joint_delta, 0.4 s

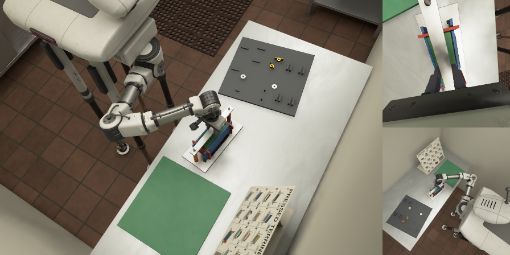R joints 79 102 -76 125 108 -95 -35, 606 -96 127, 0 0 -100, -99 12 0, 25. Torso joints 628. Base. Camera 964 -615 1416, -30 33 -89, 85 53 -9

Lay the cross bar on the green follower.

R500500500500500500500515 B500500500
